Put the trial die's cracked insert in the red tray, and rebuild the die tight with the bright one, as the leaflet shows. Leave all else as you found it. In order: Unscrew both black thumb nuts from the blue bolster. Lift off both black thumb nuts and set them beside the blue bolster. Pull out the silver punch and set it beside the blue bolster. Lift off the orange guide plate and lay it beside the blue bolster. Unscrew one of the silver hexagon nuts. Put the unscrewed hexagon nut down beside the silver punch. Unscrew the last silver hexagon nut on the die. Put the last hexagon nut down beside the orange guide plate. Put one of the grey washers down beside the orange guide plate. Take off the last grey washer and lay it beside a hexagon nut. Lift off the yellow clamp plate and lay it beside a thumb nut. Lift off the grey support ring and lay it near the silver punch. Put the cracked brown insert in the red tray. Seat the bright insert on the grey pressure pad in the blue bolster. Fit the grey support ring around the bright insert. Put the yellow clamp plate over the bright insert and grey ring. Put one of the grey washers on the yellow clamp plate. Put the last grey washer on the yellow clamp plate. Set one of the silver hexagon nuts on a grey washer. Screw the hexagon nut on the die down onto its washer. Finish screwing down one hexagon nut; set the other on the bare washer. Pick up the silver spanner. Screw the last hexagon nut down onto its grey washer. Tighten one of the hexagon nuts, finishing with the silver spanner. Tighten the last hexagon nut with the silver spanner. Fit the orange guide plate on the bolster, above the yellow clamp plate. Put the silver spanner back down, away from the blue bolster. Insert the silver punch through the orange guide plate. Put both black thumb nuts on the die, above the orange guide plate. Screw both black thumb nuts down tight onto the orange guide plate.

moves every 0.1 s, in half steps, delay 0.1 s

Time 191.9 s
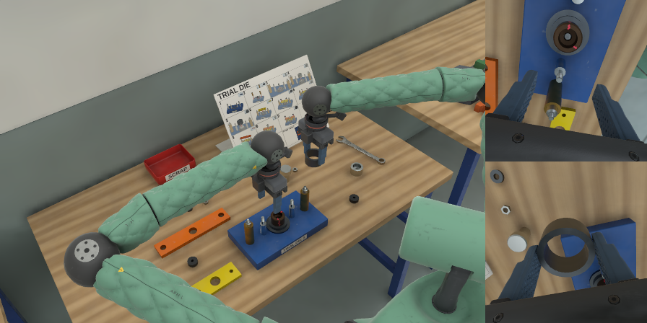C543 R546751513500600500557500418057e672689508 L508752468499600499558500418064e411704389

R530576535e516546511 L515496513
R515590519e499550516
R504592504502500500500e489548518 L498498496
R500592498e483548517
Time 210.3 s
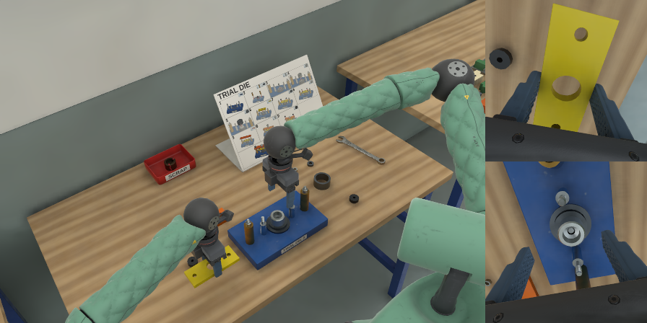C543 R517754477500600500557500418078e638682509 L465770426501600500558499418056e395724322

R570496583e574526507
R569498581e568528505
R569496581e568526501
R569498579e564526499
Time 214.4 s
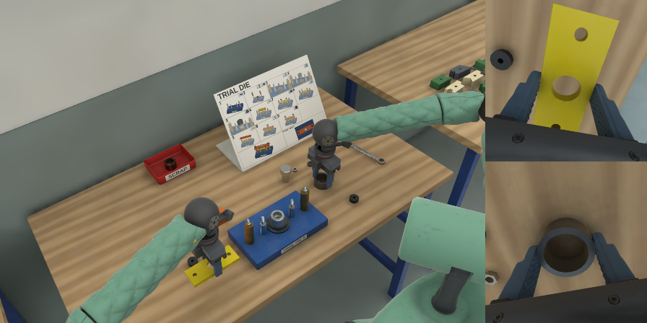C543 R554789523500600500558501419057e678708512 L465770427500600500558499418056e395724322

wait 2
R502480498
R502460498
R502440498
R502422498e490472496
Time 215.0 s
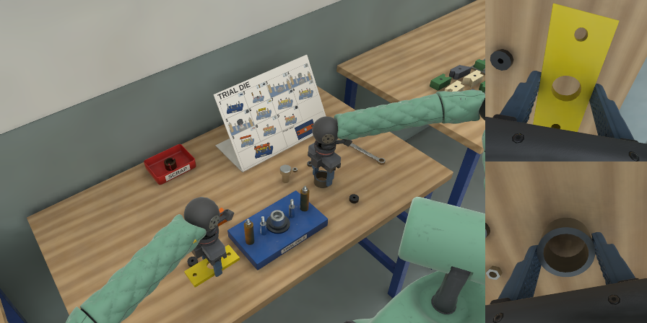C543 R554785523500600500558501419057e678706511 L465770427501600500558499418056e395724322

R500406498e492460492
R498398494e490460492
R491394484e482460493
R479404469500502500500e468460497
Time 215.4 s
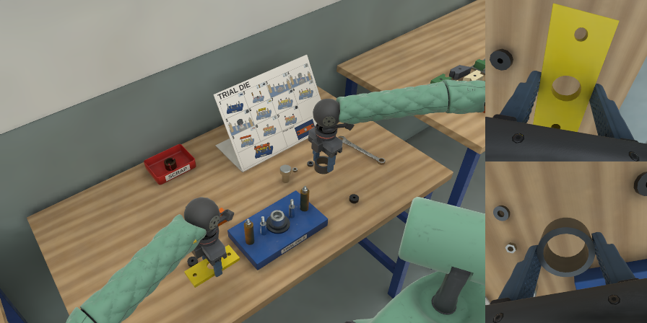C543 R554766523500600500558501419057e679698509 L465770426500600500558499418056e395724322

R462426450e452464502
R449450434e440470505
R441474423e430474507
R437490419e424480509
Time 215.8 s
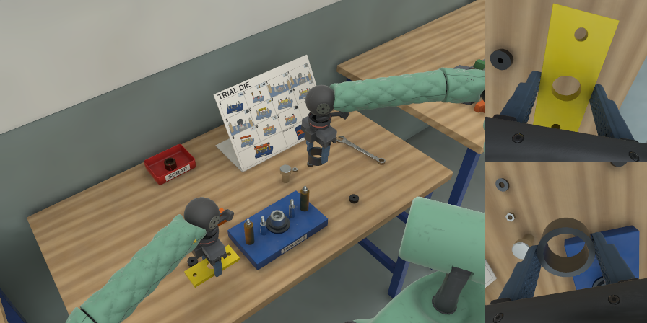C543 R545750512500600500557500418057e671689508 L465770426500600500558500418056e395724322

R438496417e420484508
R439498419e418486506
R438498417e412486504
R438496417500500500500e410488502
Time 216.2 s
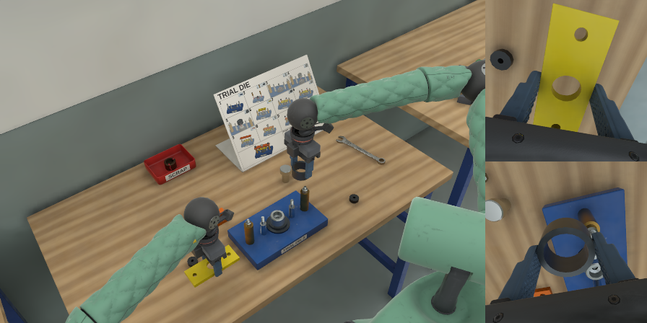C543 R531749495500600501557500418057e656683509 L465770427500600500558499418056e395724322

R441496421e414490500
R445496428e418490496
R460496446e436494497
R476496465e454500498
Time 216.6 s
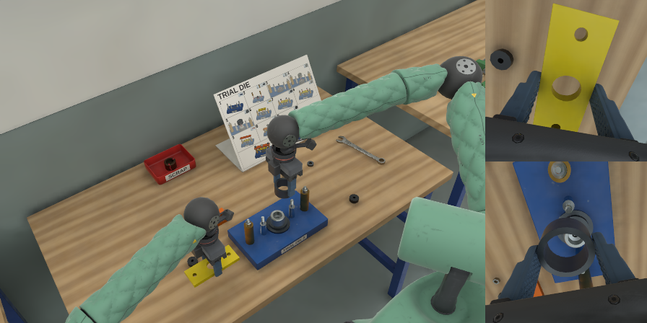C543 R517749478500600501557500418057e638679508 L465770427501600500558499418056e395724322

R489496481
hold
hold
hold
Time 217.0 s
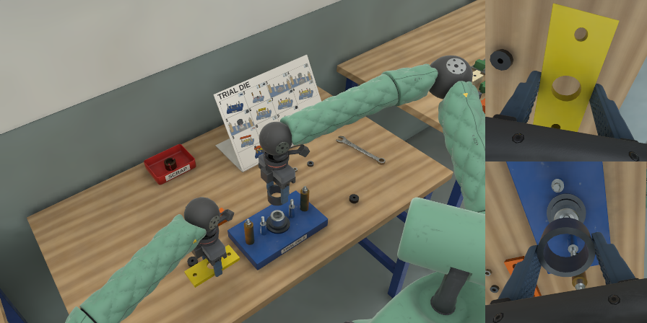C543 R513750473500600501557500418057e633678507 L465770427500600500558499418056e395724323

R502518498
R500544498
R500564498e479536515
R502568498e481534513
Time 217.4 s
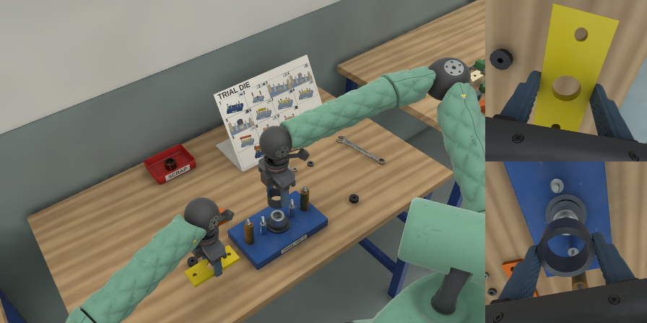C543 R513755472500600500558500418057e632681508 L465770426500600500558500418056e395724322

R504552498e483532511
R504532498e488526509
R502518498e488518505
R502514498e490516506
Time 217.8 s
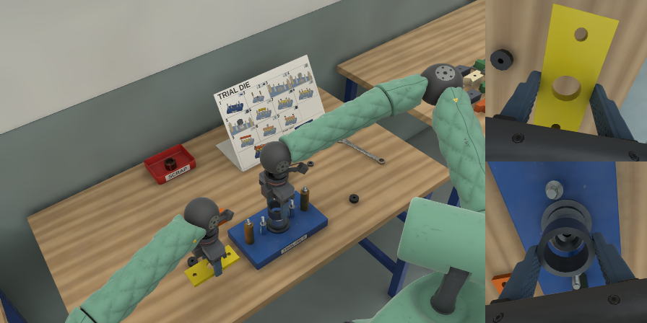C543 R513767473500600500557500418057e630686510 L465770427500600500558499418056e395724322

R502506498e492510504
hold
hold
hold
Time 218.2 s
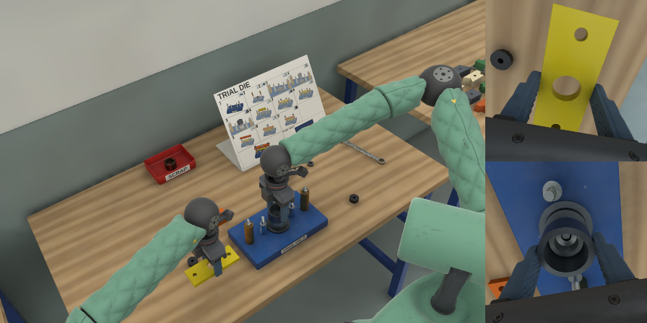C543 R512770472500600501557500418057e629687510 L465770427500600500558499418056e395724322

R504506500
R504516502
R504522502
R504518500
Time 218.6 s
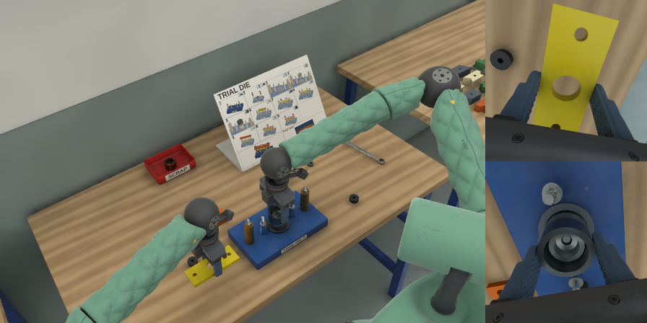C543 R513772473500600500557500418057e629688511 L465770427500600500558500418056e395724322

R504516498
R502510498
R502504498
hold
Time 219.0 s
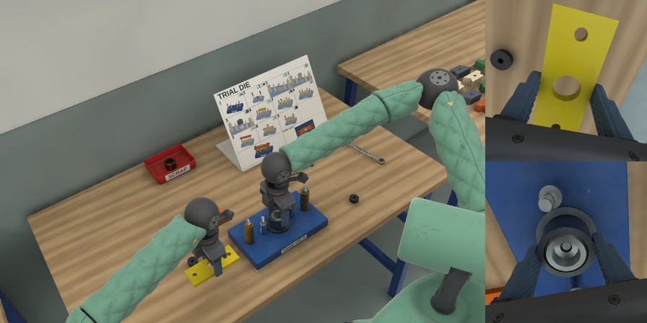C543 R513776473500600501557500418058e629690512 L465770427500600500558500418056e395724322

hold
R502496500
hold
hold
hold
R504498498500500500521
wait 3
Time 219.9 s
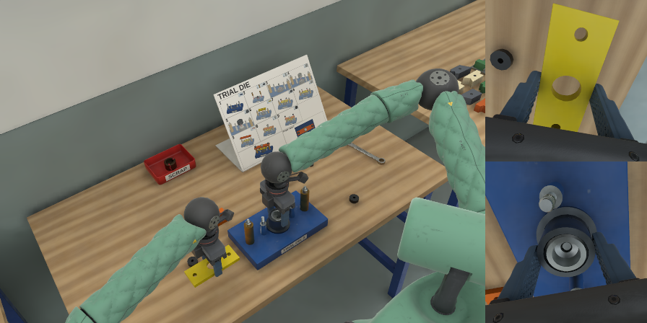C543 R513776473500600501557500418068e629691512 L465770427500600500558500418056e395724322

R502488498 L502486500
R502470498 L502472500
R502446498 L504456500
R502424498e504472490 L510440502
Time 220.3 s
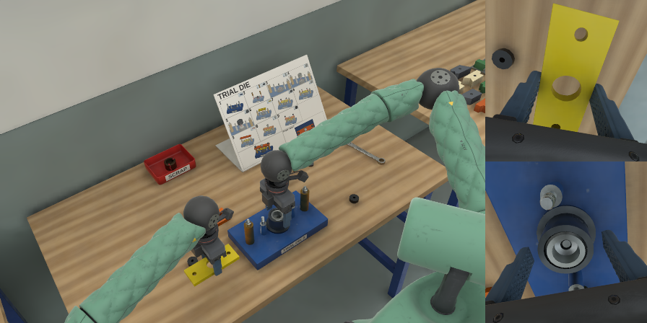C543 R513773473500600500557500418078e629690512 L465768427500600500558500418056e395724323

R508412508e513468489 L519432513500500502500
R517418531e528478493 L539432532
R528440557498500500462e540494500 L556446551
R538468582e550512506 L567466565
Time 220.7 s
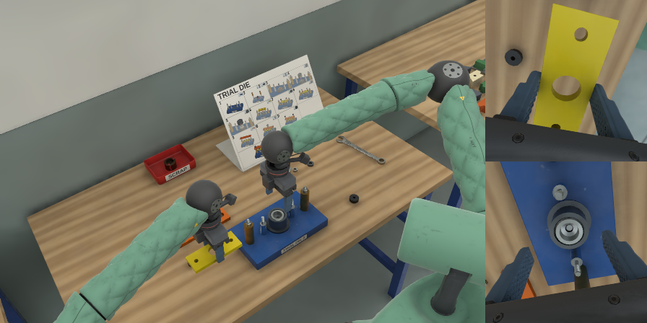C543 R514756476500600501557501418078e635682509 L469756430500600500558500418056e396718331

R544490594500500500500e552522508 L571482567
R546496596e550526508 L571490565
R544498594e546526508 L573492563
R544504594e542532510 L573492565
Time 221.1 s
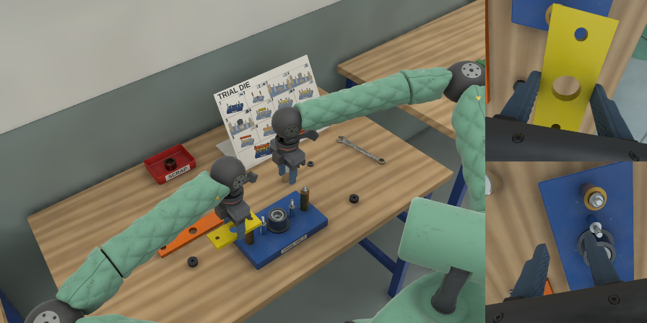C543 R523753495500600499557499418040e647685510 L484752445500600499558500418056e398711354

R544512592e536534510 L571492565502500500500
R544518594e534532507 L571494565
R542522592e528534507 L569494563
R542530590e526538509 L567494561
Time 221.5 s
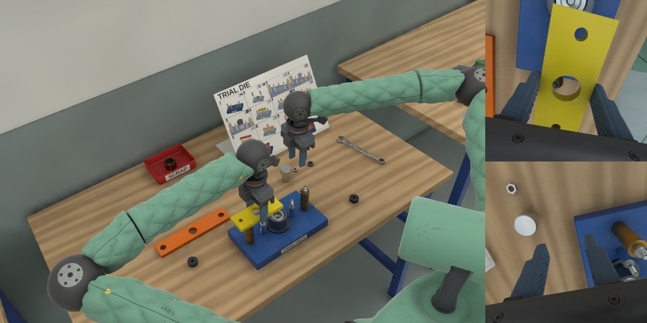C543 R532756516500600499557499418040e658690511 L499752459500600500558500418056e405706377

R540538586e520538509 L558494551
R540542586e518538509 L542492538
R537548576e510542510 L525492521
R531558567502498500500e503544512 L512492507
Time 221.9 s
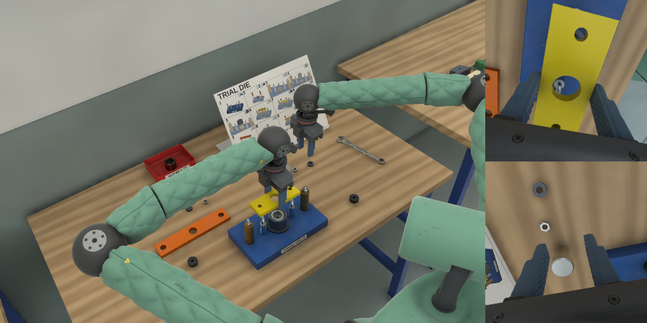C543 R541764536500600499557499418040e665697512 L512752471499600500558500418056e413703393

R522558551e497542512
R511548527e492534510 L498494498
R506532510
R502512500
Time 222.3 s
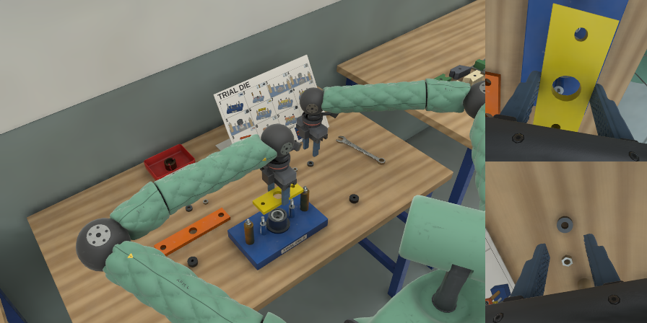C543 R546777548500600500558500419040e667704513 L513752473500600500558500418056e414703395

R500500498
hold
hold
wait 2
R498496498 L498494496
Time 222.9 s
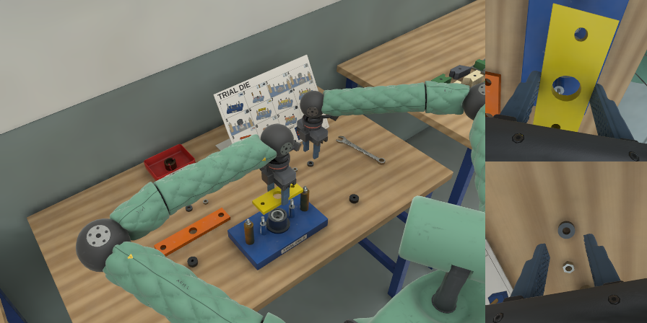C543 R547779549500600500558500419040e667705514 L513752473500600500558500418056e414703395

hold
R498496496
hold
hold
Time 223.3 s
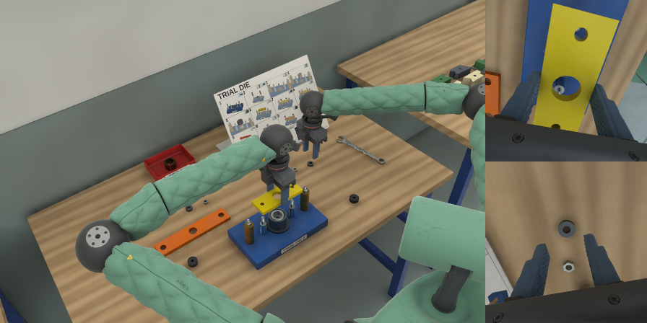C543 R546779548500600500558500419040e667705514 L513752472500600500558500418056e414703395

R502514498 L500510498
R504532500 L500526498
R504544500 L500538498e498526508
R502544498 L500536498e496524506
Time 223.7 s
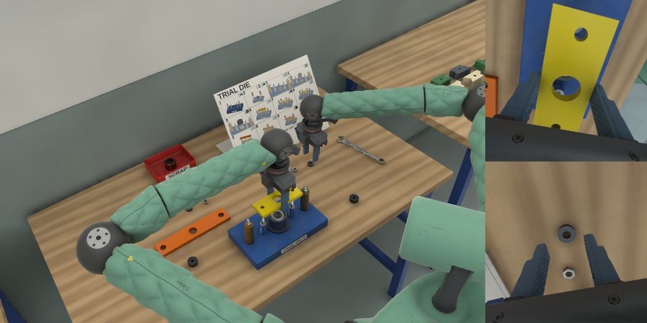C543 R547784549500600500558500419040e667707514 L513757472500600500558500418056e414705395

R500534498 L500524496e498520506
R500520496 L500514496e500514506
R500508496 L500510496500502500500e500514506
L502506498e500512506
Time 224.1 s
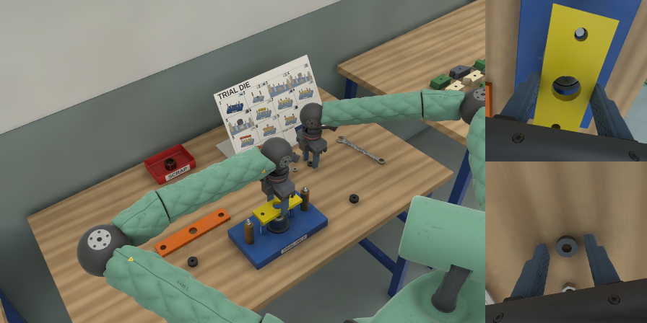C543 R547792549500600500558500419040e667711515 L513763472500600500558500418056e413708396

R500498498 L500500498
hold
R500496498500500500460 L500492498
hold
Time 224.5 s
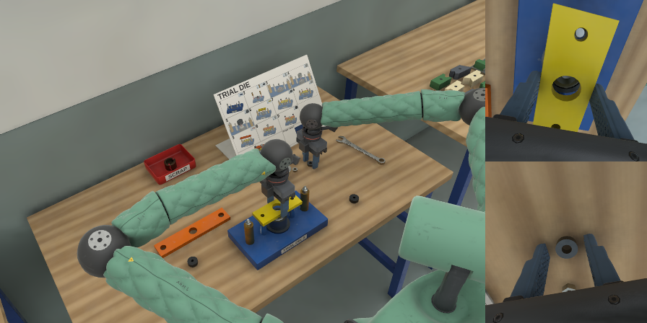C543 R547792549500600500558500419040e667711515 L513765472500600500557500418056e413709396

hold
hold
hold
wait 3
R502482498 L502504498
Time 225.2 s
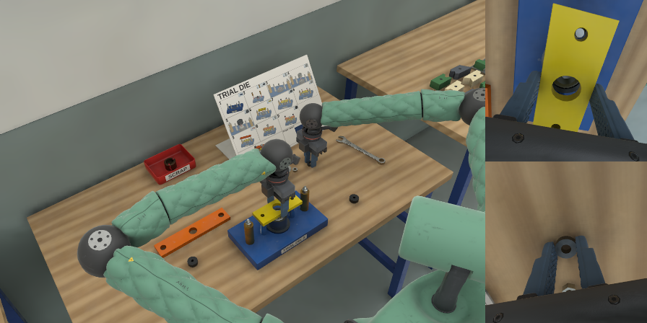C543 R547792549500600500558500419023e666711515 L513765472500600500557500418056e413709396

R502466498e492490500 L502514498
R500448498e488484499 L500516498
R498434496e490478498 L500514496
R500430496e490478498 L500512496
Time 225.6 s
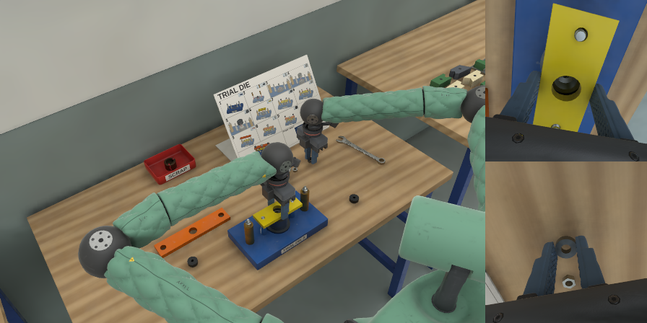C543 R547786549500600500558500419023e667708514 L513768472500600500557500418056e413711396

R502436498e490482498 L500508498
R500448500 L500502498
R500464498
R500480498
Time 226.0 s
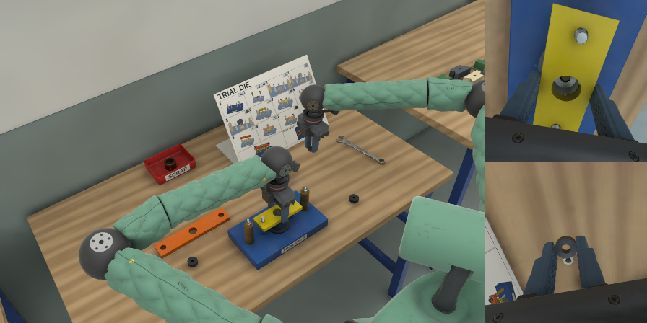C543 R547772549500600500558500419023e668702513 L513771472500600500557500418056e412712396

hold
hold
L500500498500500500522
hold
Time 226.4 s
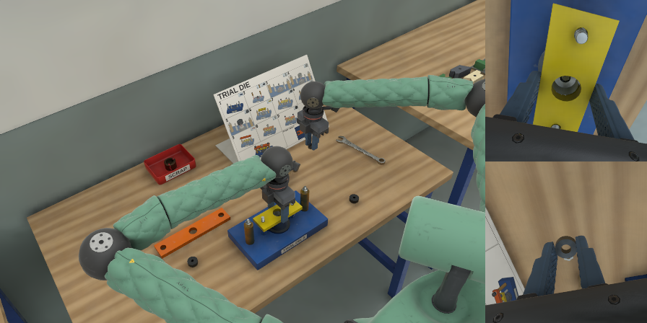C543 R547770549500600500558500419023e668702513 L513771472500600500557500418056e412712396

hold
hold
R498496494 L500494498
R495488480 L500474498
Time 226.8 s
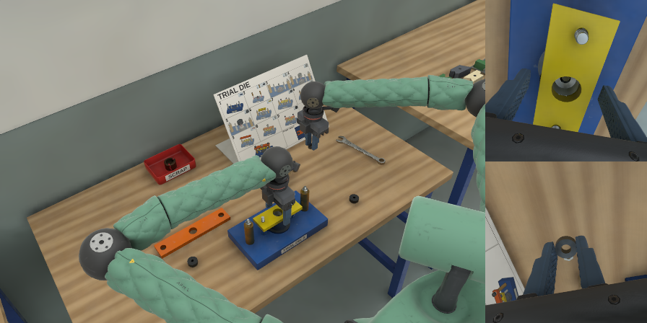C543 R547770548500600500558500419023e668702513 L513771472500600500557500418078e412713396

R488478459 L500450498
R481468435 L496426500
R474462419e476478499 L486414501500500500462e502466492
R472460413e472474499 L453436514e493480478
